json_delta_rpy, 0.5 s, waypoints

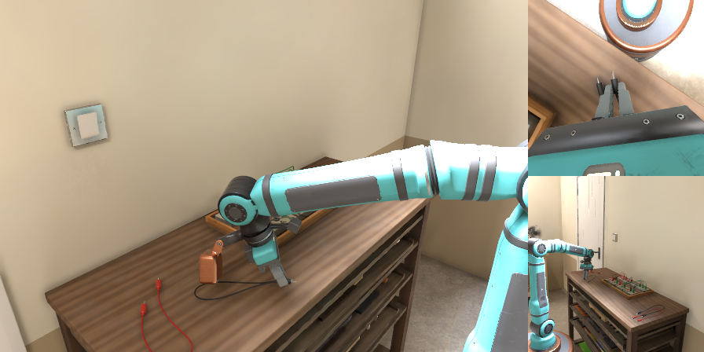R 419 272 41, -18 -33 -93, -88 48 0, 10. Base. Camera -187 695 632, 77 -48 -41, -54 -84 -1

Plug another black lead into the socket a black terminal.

{"arm": {"position": {"x": 39.9, "y": -52.9, "z": 99.6}, "rotation": {"roll": 41.1, "pitch": -15.4, "yaw": -12.1}, "grip": 0.00}}
